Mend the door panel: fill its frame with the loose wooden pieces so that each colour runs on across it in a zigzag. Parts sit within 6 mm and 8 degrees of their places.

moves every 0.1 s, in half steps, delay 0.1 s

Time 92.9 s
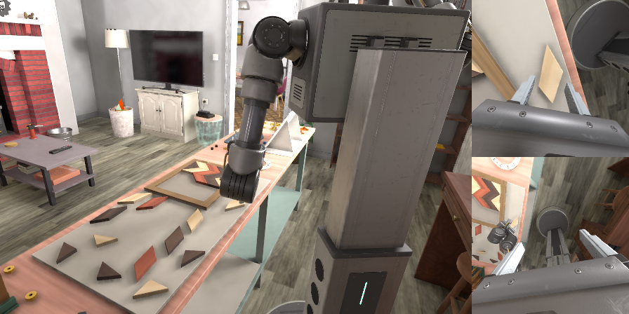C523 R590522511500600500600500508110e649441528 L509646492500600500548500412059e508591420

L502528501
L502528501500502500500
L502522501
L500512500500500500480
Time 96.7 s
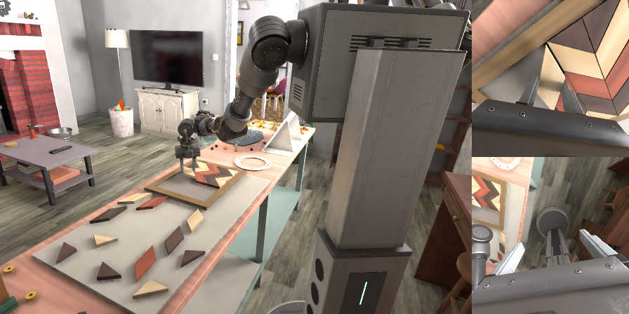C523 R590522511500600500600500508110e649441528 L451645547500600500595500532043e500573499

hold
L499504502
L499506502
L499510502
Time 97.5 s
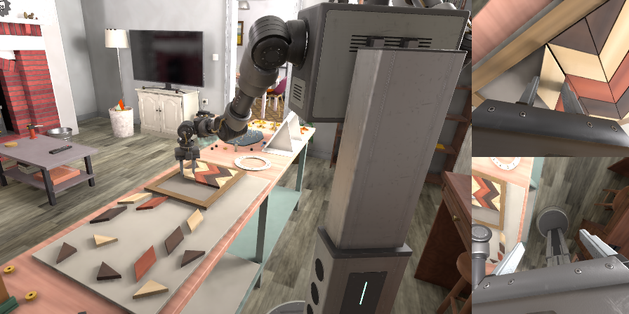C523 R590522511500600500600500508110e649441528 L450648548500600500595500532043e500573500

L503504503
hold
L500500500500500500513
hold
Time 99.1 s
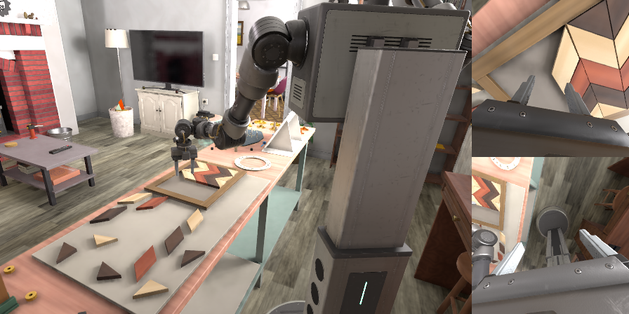C523 R590522511500600500600500508110e649441528 L448643535500600500593500537059e499579491

L468500362498484499500e474544369
L468500362500484500500e482536371
L468500358500482500500e489526382
L467500360500482500500e496518396
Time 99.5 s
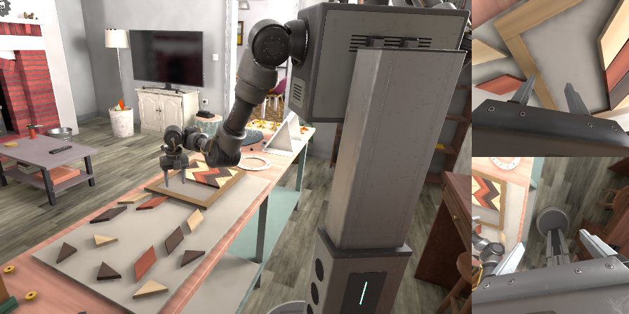C523 R590522511500600500600500508110e649441528 L442643509500600500588500547059e494587466

L467500360498482499500e507514407
L469500360498484499500e514512418
L467500360498484499500e511506430
L469502360500484500500e509504441
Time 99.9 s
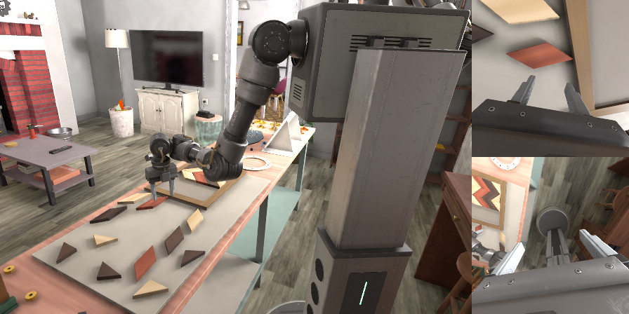C523 R590522511500600500600500508110e649441528 L436643481500600500582500557059e495590448

L468502362500482500500
L470500363500482500500
L470500363498484499500
L468500362498484499500
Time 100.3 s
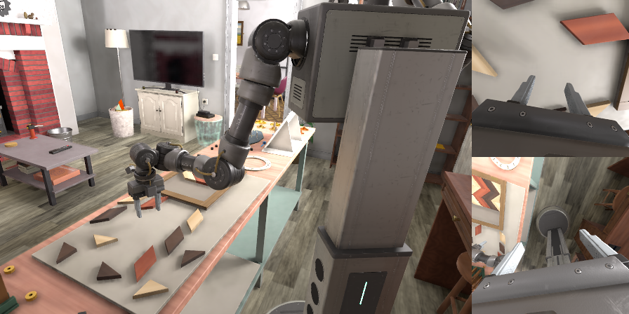C523 R590522511500600500600500508110e649441528 L430643454500600501575499566059e497591438

L468502362498484499500
L468502364499482502500
L468506362497482501500
L468508362497484501500
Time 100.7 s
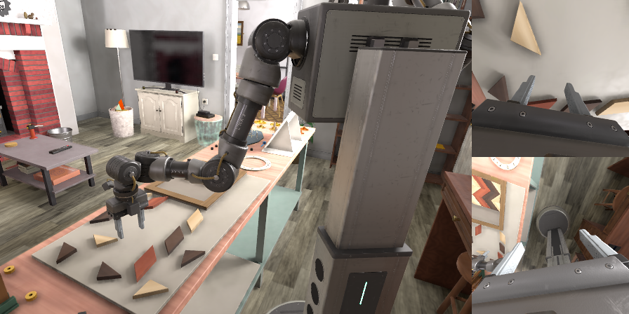C523 R590522511500600500600500508110e649441528 L424643427500600501567499574059e494590434

L469512367498484499500e439474492
L473512383500486500500e438472489
L478510404498488499500e445472488
L485508437497492501500
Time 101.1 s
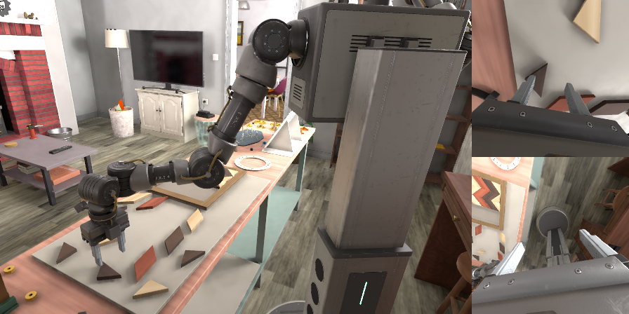C523 R590522511500600500600500508110e650441528 L418646402500600501559499581059e484585432

L490504469
L495502490
L499498497
hold
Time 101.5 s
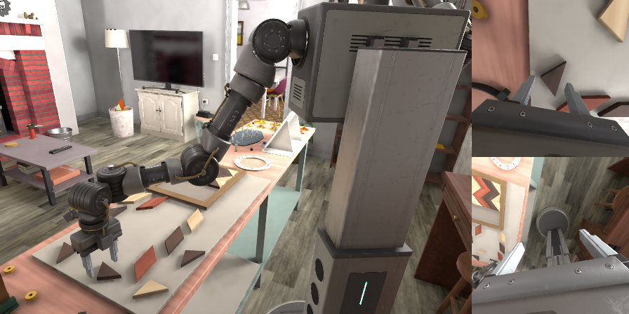C523 R590522511500600500600500508110e649441528 L416646396500600500557500582059e479583431

hold
hold
L500510500
L500520500
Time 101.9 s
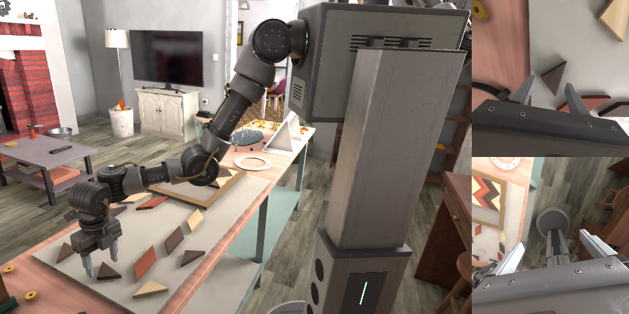C523 R590522511500600500600500508110e649441528 L417646396500600500557500582059e479583431

L499528502
L499530502
L501522503
L500512500500500500480
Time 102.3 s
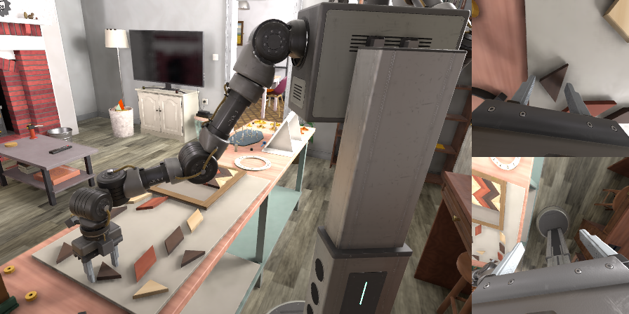C523 R590522511500600500600500508110e649441528 L416652396500600500557500582059e477582433

hold
hold
hold
L502498501
L503490499500500500495
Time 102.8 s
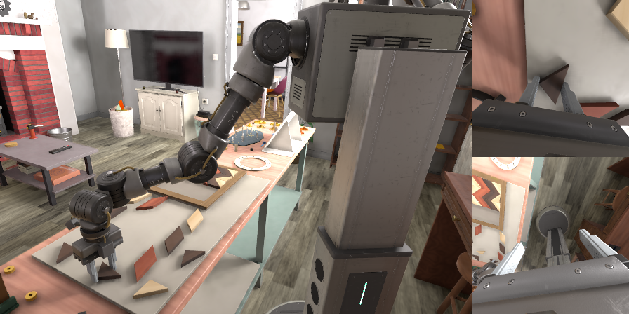C523 R590522511500600500600500508110e649441528 L416653396500600500557500582043e477582434

L501480498
L499468502
L503460510
L506462530501504498500
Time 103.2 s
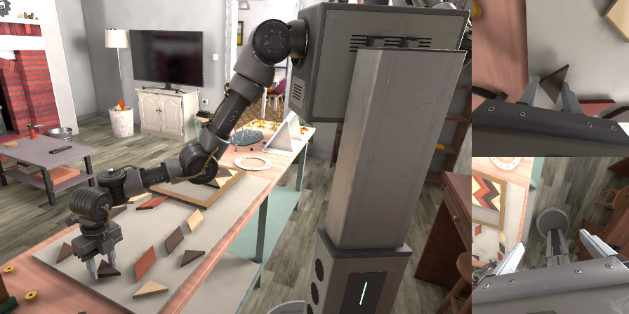C523 R590522511500600500600500508110e649441528 L416649396500600500557500582043e478583433

L509470557501508498500
L513484590500512500500
L516494617502514501500
L520500636502516501500
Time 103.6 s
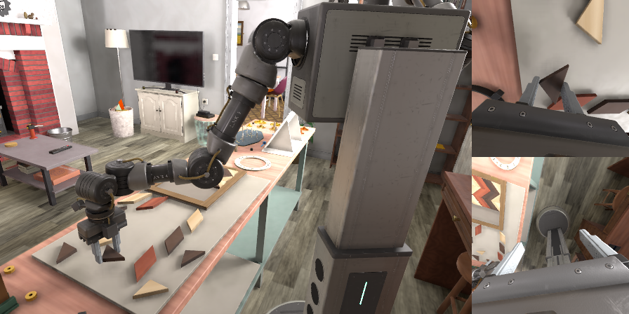C523 R590522511500600500600500508110e649441528 L418643406500600499561501579043e484585431

L520500640503516499500e528514523
L521500638501516498500e518510522
L518500639500516500500e512508524
L520500640502516501500e510506531
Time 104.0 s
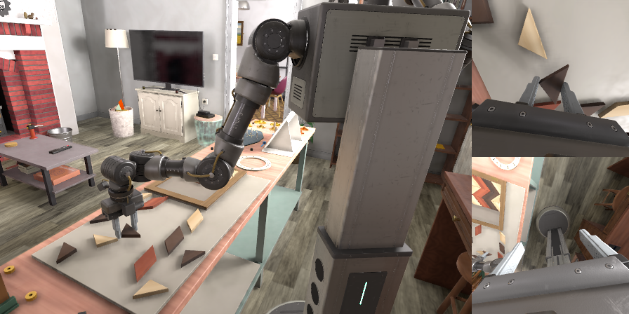C523 R590522511500600500600500508110e649441528 L422643432500600500569500573043e491589435

L520500640502518501500
L519498642503518499500
L518500639500516500500
L518498639500516500500
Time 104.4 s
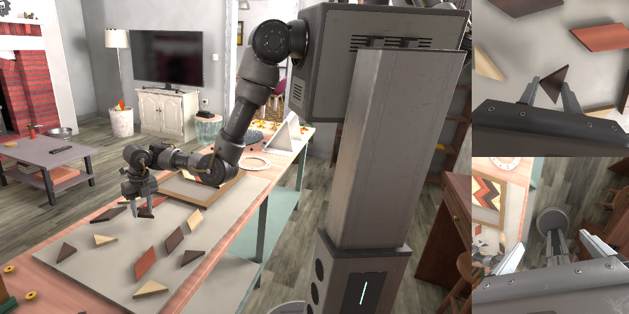C523 R590522511500600500600500508110e649441528 L426643460500600500577500564043e492589442

L519500637500516500500
L519498637502518501500
L518500639502518501500
L520498640502516501500e495478599
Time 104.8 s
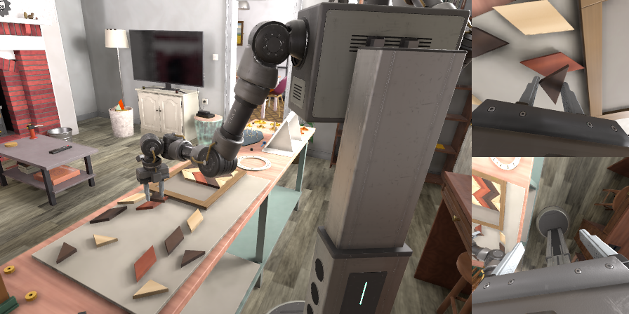C523 R590522511500600500600500508110e649441528 L429644487500600499583500555043e491588455

L520498640502516501500
L520500640500516500500
L519502637500518500500
L520504640500518500500
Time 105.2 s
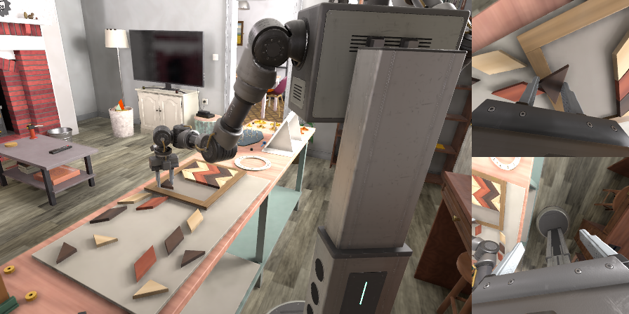C523 R590522511500600500600500508110e649441528 L433644514500600500589500545043e491583475

L520504634502516501500
L518504618502514501500
L515504597502512501500
L508504563
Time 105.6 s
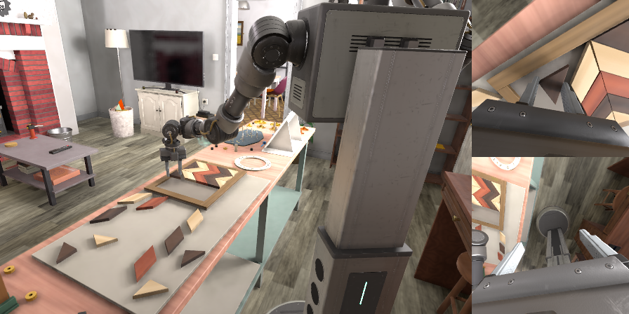C523 R590522511500600500600500508110e649441528 L437645540500600499594500535043e491572496

L504502534
hold
L499500502500502500500
L500500500
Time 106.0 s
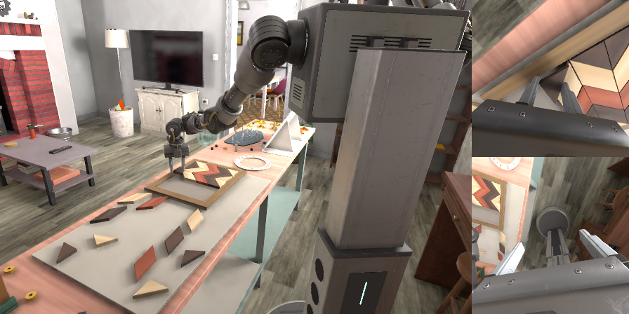C523 R590522511500600500600500508110e649441528 L438645549500600500595500532043e490567502

hold
hold
hold
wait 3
L501498498
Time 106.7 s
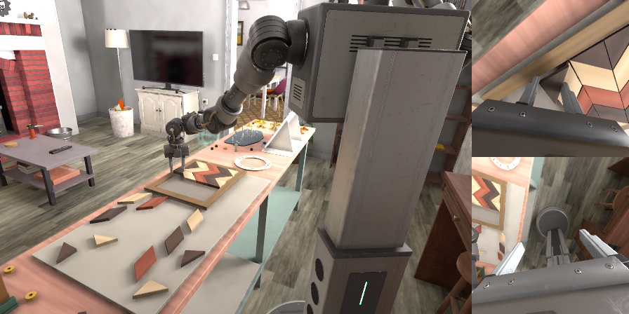C523 R590522511500600500600500508110e649441528 L438645549500600500595500531043e490566502

hold
L501500498
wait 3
L500502500
L500506500
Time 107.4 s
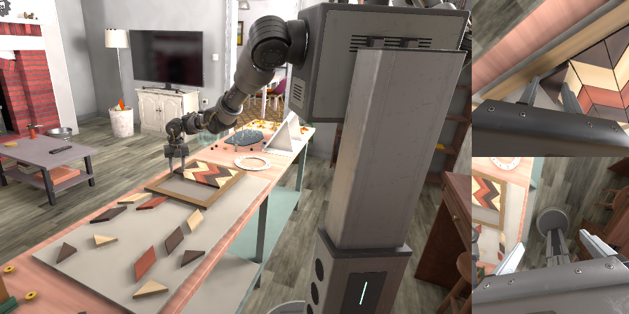C523 R590522511500600500600500508110e649441528 L438645548500600500595500531043e490567502

L499510502
L499510502
L501510503
L503510503
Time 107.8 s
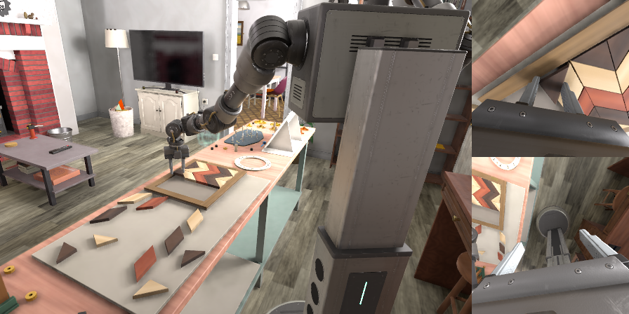C523 R590522511500600500600500508110e649441528 L438647549500600500595500531043e489566503

L502508505
L502504507
L502500505
L501500503500500500514
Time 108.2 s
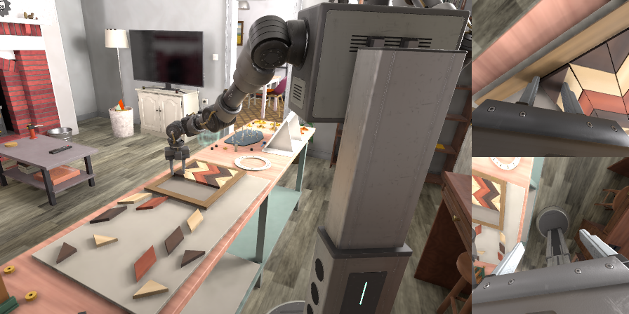C523 R590522511500600500600500508110e649441528 L438649550500600500595500531043e489565504

L502500501
hold
hold
hold
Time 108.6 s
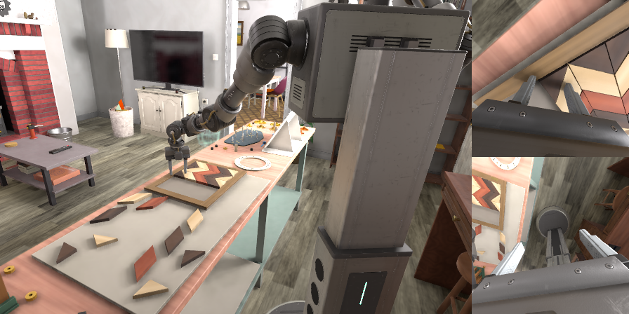C523 R590522511500600500600500508110e649441528 L439649550500600500595500532057e489565504

L500494500
L501488498
L500482496
L497478490
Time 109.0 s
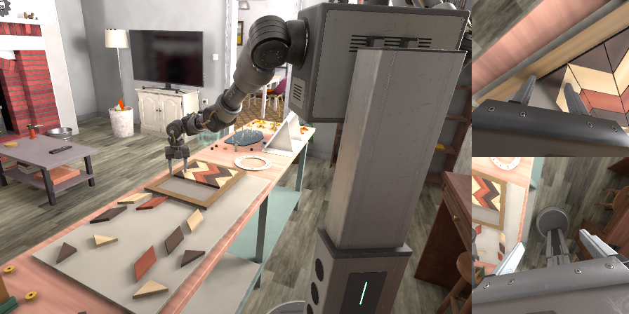C523 R590522511500600500600500508110e649441528 L439647550500600500595500531057e489565504

L487478472
L475480446500500500503e498528465
L461486411
L450490387
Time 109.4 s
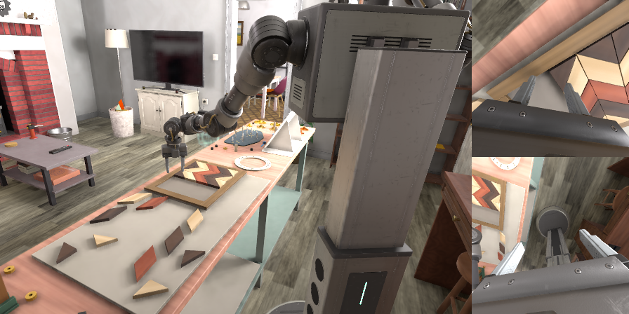C523 R590522511500600500600500508110e649441528 L435643543500600500595500531058e490569499

L445494373
L443494368
L441492367
L443492368500502500500
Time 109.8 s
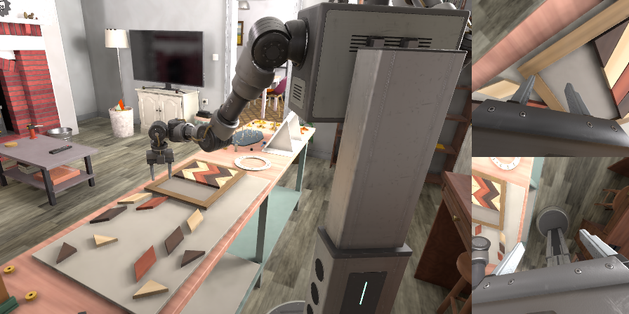C523 R590522511500600500600500508110e649441528 L425642518500600500595500531060e486578483

L442492369
L443494368
L441492367
L441492367
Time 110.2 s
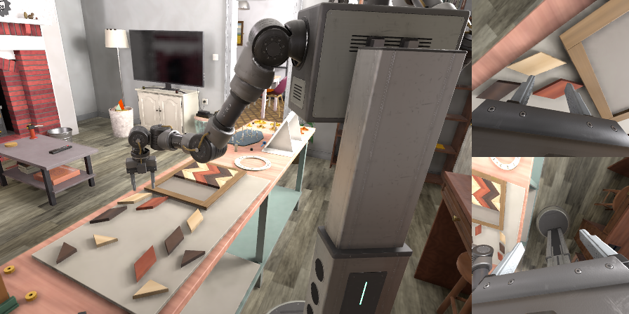C523 R590522511500600500600500508110e650441528 L413640492500600500595500531060e482582467

L442492369
L441494367e461486456
L445494368e457480460
L442492369498502499500e453476459
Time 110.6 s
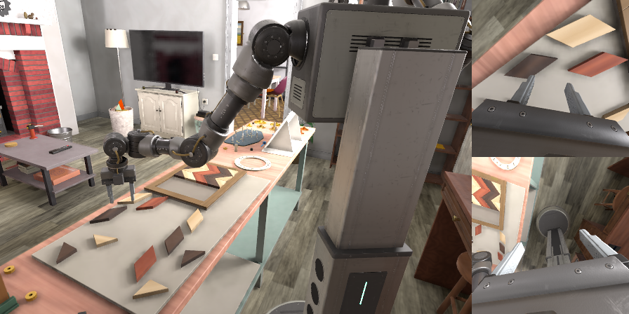C523 R590522511500600500600500508110e649441528 L402639466500600501595500531060e476581457

L441492367e450470456
L441492367e445464454
L443492368e441456452
L445492373e436446448
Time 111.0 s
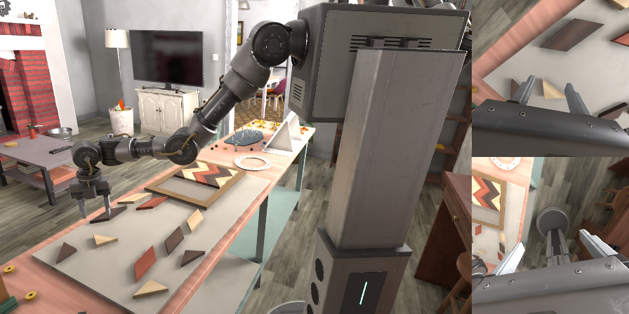C523 R590522511500600500600500508110e649441528 L391638440501600500596499530060e466575448

L451492386
L460494406
L474496439499500502500
L486496469
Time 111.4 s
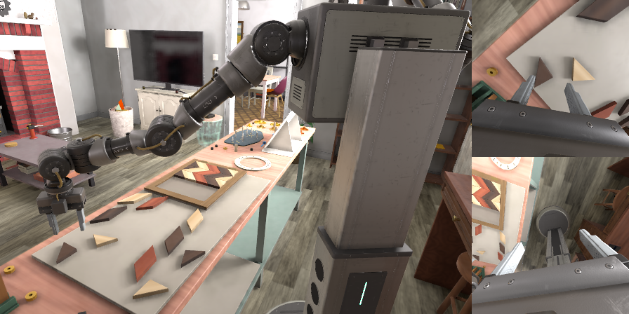C523 R590522511500600500600500508110e650441528 L381636419501600500596499530060e454564438

L493498489
L499498497
hold
hold
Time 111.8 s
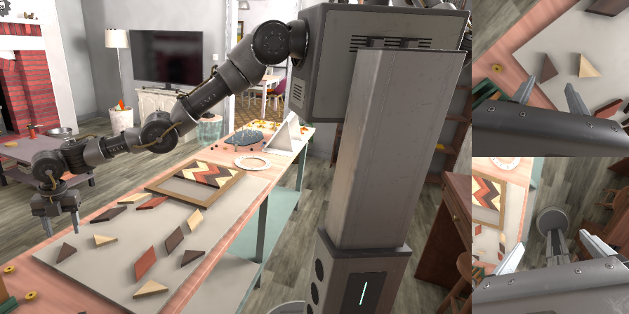C523 R590522511500600500600500508110e650441528 L380636417500600500596500529060e451561436

hold
R500504500 L500504500
R502518501e500518500 L500518500e497516501
R502536501e500536500 L500534500e499534502
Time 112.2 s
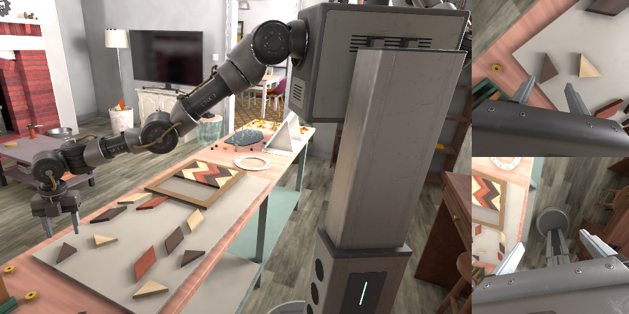C523 R590523511500600500600500508110e649441528 L380637417500600500596500530060e452561436

R500548500e501548498 L500546500e500548500
R500544500e501546498 L497544501e500548500
R500534500e501536498 L500536500e500538500
Le502522501
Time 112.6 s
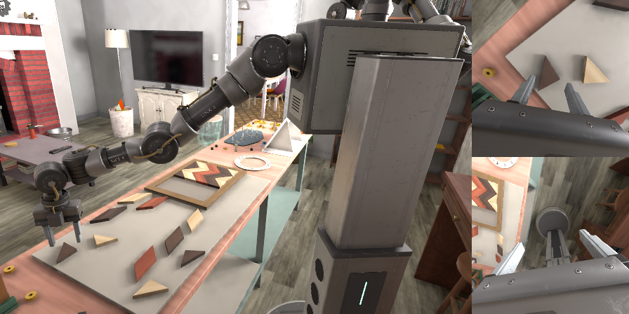C523 R590531511500600500600500508110e649449528 L380645417500600500596500530060e451569436

hold
R503500499
hold
R500502500
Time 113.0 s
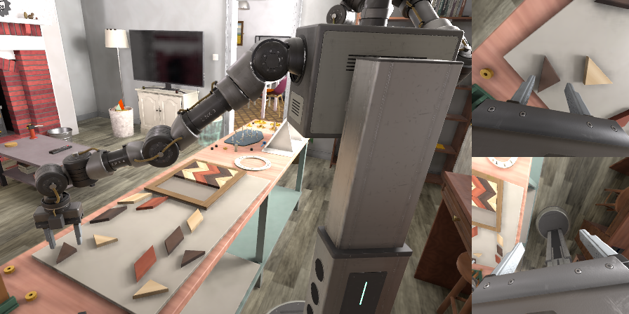C523 R590532511500600500600500508110e650451528 L380646417500600500596500530060e451571436

hold
L500506500
L500514500
L502524501500502500500
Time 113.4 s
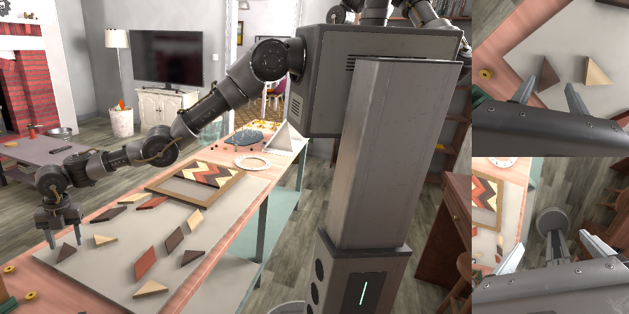C523 R590533511500600500600500508110e649451528 L380647417500600500596500530060e451571436

L502530501
L501528503
L500516500
L500506500500500500479
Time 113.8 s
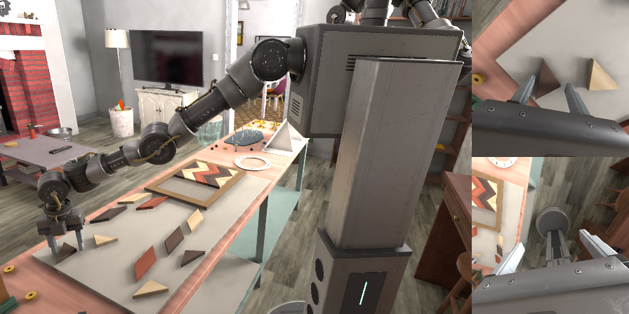C523 R590533511500600500600500508110e649451528 L381653417500600500596500529060e450569435

hold
hold
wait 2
L500500500500500500495
L501494498
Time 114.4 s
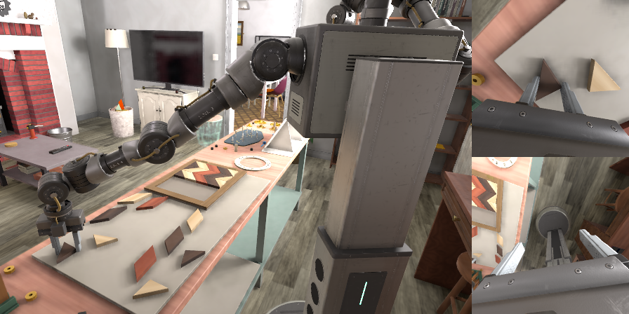C523 R590533511500600500600500508110e649451528 L380653417500600500596500529043e449568435

L501486498
L502474501
L502464505500498500500
L508460518500494500500
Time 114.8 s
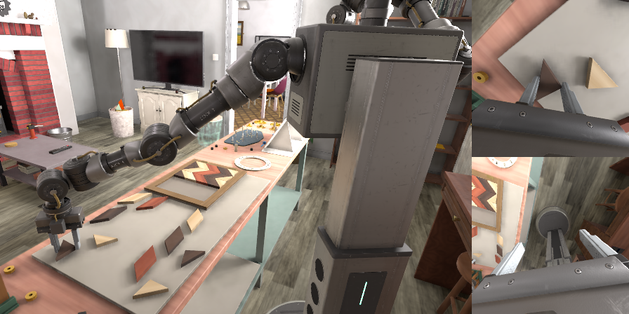C523 R590533511500600500600500508110e649451528 L380649417500600500596500529043e450570435

L518466539500486500500
L530478567500476500500
L543490595500466500500
L551496615501458498500
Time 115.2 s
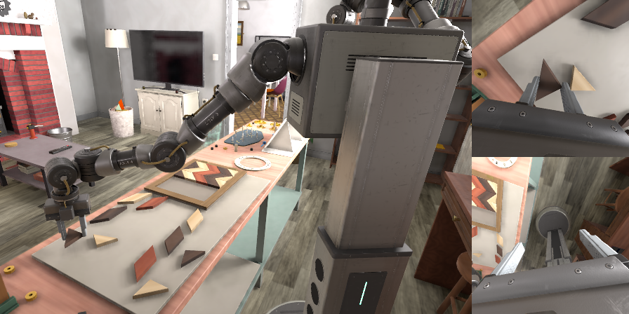C523 R590533511500600500600500508110e649451528 L384644426500600500592500540043e456577440

L555500625501454498500e542536552
L555500625501454498500
L557502626500454500500
L557502626501454498500
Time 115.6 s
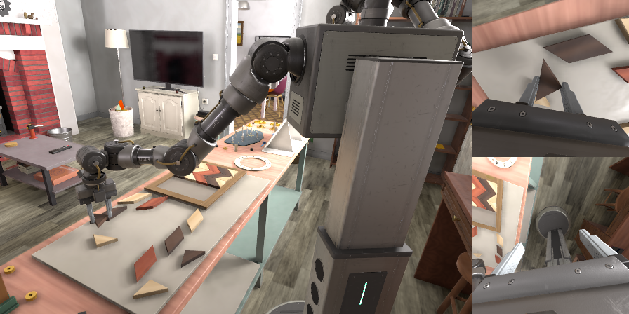C523 R590533511500600500600500508110e649451528 L395643450500600500576500565043e465585450

L555500625501454498500
L555500625501454498500
L557500626500452500500e526510540
L555500625502452501500e530512539
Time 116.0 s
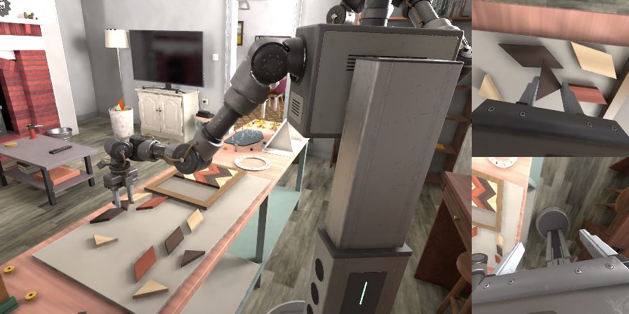C523 R590533511500600500600500508110e649451528 L405643474500600500553500585043e471588457

L556500624502454501500
L556500624501454498500e512490571
L555500625501454498500e511480585
L554500625500454500500e522482585
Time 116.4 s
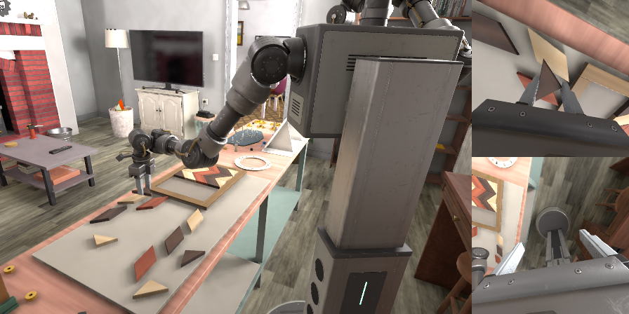C523 R590533511500600500600500508110e649451528 L416643499500600500524500597043e475589467

L557502626500454500500e535490577
L554502623500454500500e542490576
L556504624502454501500e546478588
L552506613502458501500e544466593
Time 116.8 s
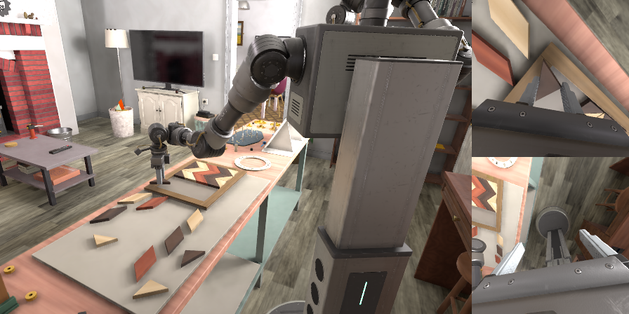C523 R590533511500600500600500508110e649451528 L427644523500600499493501600043e480585483

L546506600502464501500
L531504571500474500500
L517502545500484500500
L507500520500492500500
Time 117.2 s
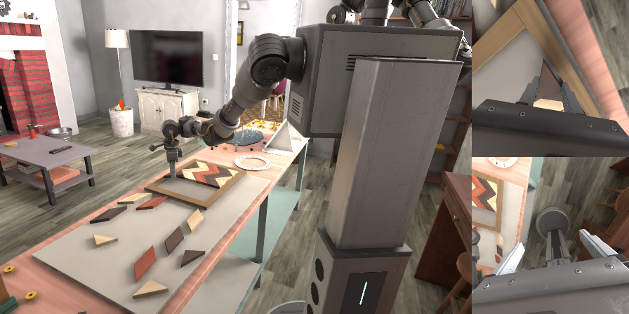C523 R590533511500600500600500508110e649451528 L435645541500600500471500596043e488578499

hold
hold
hold
hold
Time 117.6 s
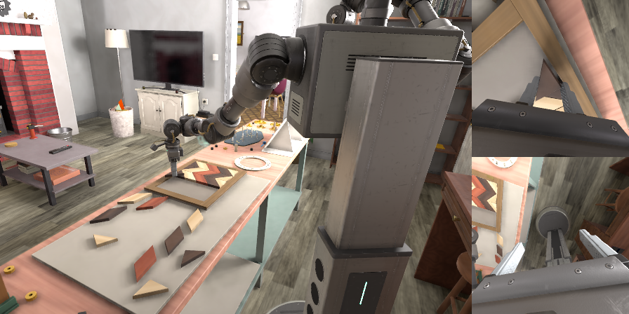C523 R590533511500600500600500508110e649451528 L435645542500600500469500595043e488577502

hold
hold
hold
L498504499
L498508499
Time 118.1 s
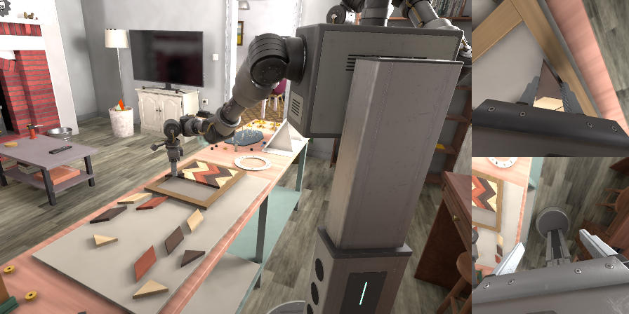C523 R590533511500600500600500508110e649451528 L435645542500600500469500595043e488577502

L500510500500498500500
L499510502
L499510502
L499510502
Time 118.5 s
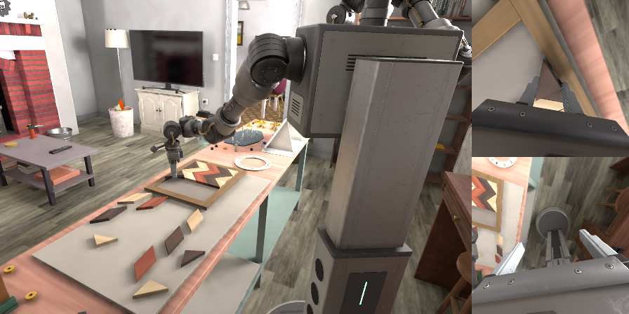C523 R590533511500600500600500508110e649451528 L435647542500600500468500595043e489576502

L501508503
L500504504
hold
L499500502502500501514
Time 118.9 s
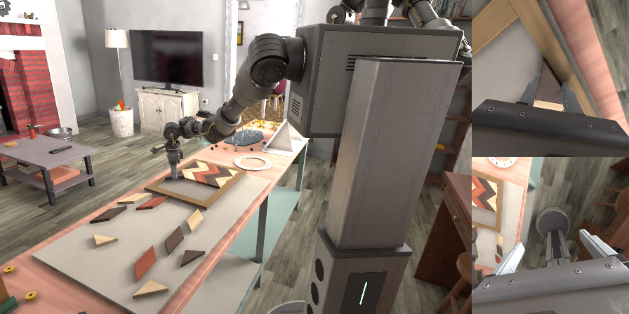C523 R590533511500600500600500508110e649451528 L435649543500600500468500595043e489576502

hold
hold
hold
L501498498
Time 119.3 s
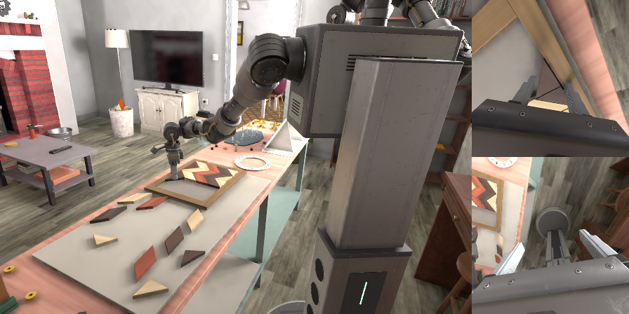C523 R590533511500600500600500508110e649451528 L435649543500600501468499595057e489576502

L501494498
L500488500
L499482497
L495478492498498499500
